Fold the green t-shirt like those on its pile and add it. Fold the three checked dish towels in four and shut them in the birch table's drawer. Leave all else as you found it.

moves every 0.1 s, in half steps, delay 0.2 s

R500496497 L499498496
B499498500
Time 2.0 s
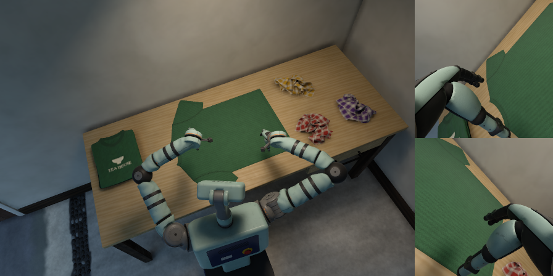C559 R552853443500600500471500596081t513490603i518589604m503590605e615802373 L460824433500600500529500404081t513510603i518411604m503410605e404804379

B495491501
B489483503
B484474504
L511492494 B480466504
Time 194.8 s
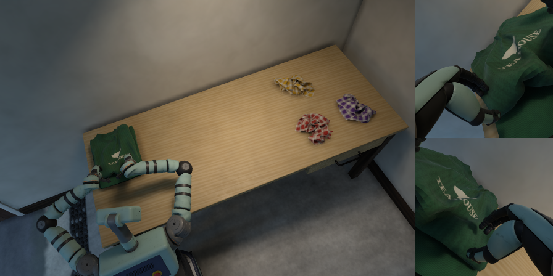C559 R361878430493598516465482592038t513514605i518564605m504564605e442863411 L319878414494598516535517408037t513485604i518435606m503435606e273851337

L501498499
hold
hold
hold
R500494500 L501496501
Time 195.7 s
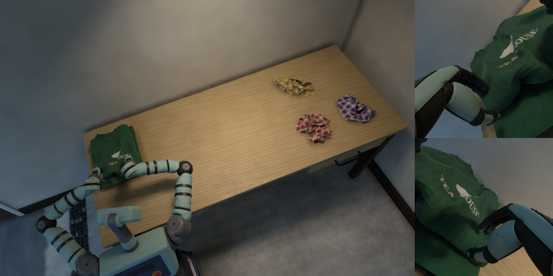C559 R361878430494599516465483592038t513514605i518564605m504564605e442863411 L319878414494598516535517408037t513485604i518435606m503435606e273851337

R511508508503498500500 L493508510500498500500
R519518518503496500500 L485520521500496500500
R517522517500496500500 L487522518
R510518507 L494518509500498500500
R504514501 L497516500
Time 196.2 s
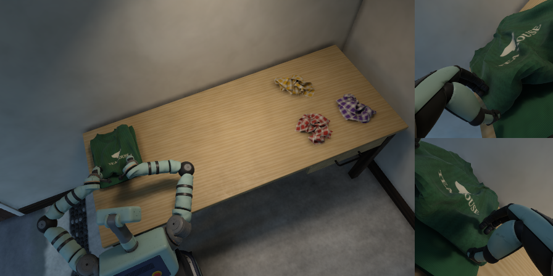C559 R363881432494598517464482591038t513514605i518564605m504564605e445867411 L317881417494599516536517408037t513485604i518435606m503435606e273854339

R503514500 L499514499
R501514499 L499514499
R501512499 L500514500
R501512499 L500512500
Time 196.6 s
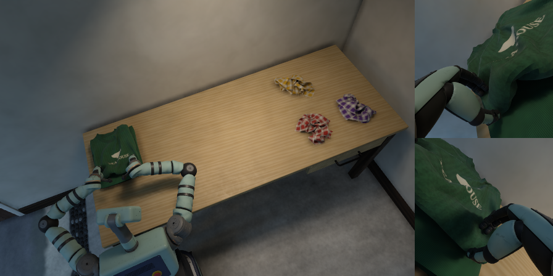C559 R364885433493598516463482591038t513514605i518564605m504564605e447870411 L317885418494599516537517409037t513485604i518435605m503435606e273856339

R500510500m500501500 L500510500
R500508500 L500510500
hold
Lt500501501
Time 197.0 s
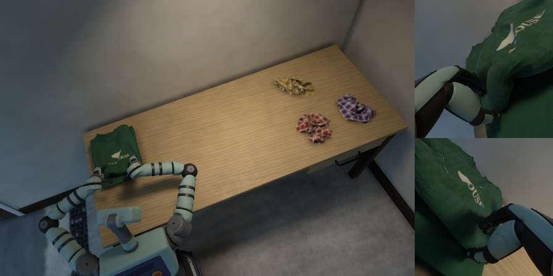C559 R364887433493598517463482591038t513514604i518565605m504565605e447871411 L317887418494598517537518409037t513485604i518435605m503435605e273857339

Ri500500501m499500501
Lt500502500m500500499
hold
R499504501t500504500i500495500m500496500 Lt500495500i500505500m500505500
R500504503i500493499m500495500 L499506501t500496500m500504501
R499506504i500493499m500495500 L499506504i500505500m500504501
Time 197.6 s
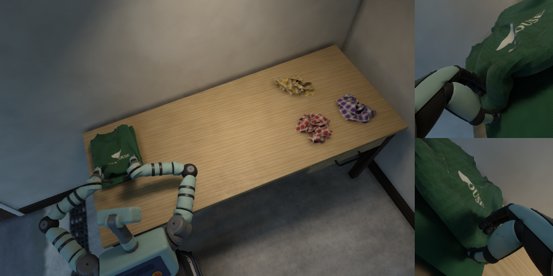C559 R364887433493598517463482591037t513515604i518564606m503564605e447871411 L317887418494598517537518409036t513485604i518435605m503437605e273857339

R499506504t500505500i500493500m500495500 L499506504t500495500i500506500m500505500
R499506504t501500500m500495500 L499506504m500505500
R499506504i500494500m500495500 Lt500495500i500506500m500505500
R499506504t500501500i500492499m500495500 L500506503t500495500i500506500m500505500
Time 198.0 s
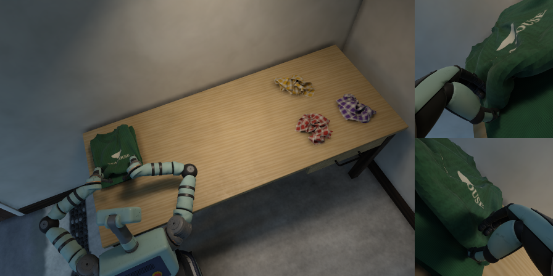C559 R364887434493598517463482591032t513515605i518559606m503561605e447871411 L316887419494598517537518409027t513481605i518439606m503443605e273858339

Rt500501500i500492499m500494500 L499506504t500495500i500504500m500505500
R499506504i500494499 Lt500495500i500501500m500505500
R499508504i500498499m500494500 L500508503t500494500m500506500
Rt501513498i500491497m500497498 L499508504t500493500m500506500
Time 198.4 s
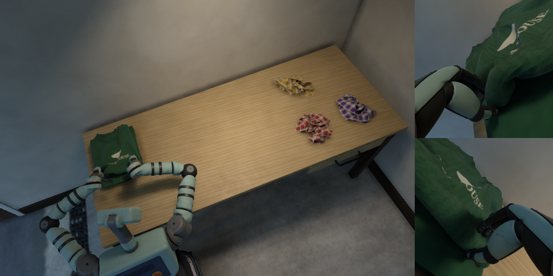C559 R364886435493598517463482591031t513511605i518554606m503556606e446871411 L316887419494598517537518409019t513477605i518442606m503449606e273858339

R499508504t502525495i499485495m500493497 Lt500493499m500506499
Rt503534490i499479492m500490496 L499508504t500492499m500507499
Rt502528490i499481492m500491497 Lt500496499i500501500m500502499
Rt501521491i498481492m501492497 Lt501485495i500508498m500505497
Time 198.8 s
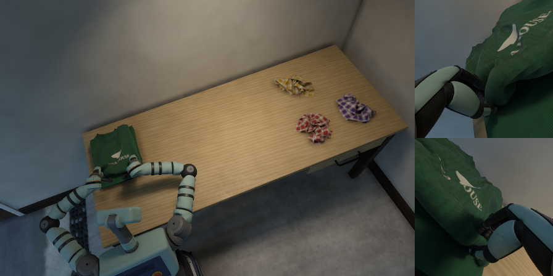C559 R364887435493598517463482591010t514527602i518548604m503551603e446871411 L316887420494598517537518409014t513475605i518443605m503452606e273858340

Rm501492498 Lt502474489i499515495m501509495
Rt501521491i496482492m500492498 Lt503467484i499520492m501512494
Rt502522491i497480491m500492498 Lt503472486
Rt502523490i498479491m500491497 Li500515494
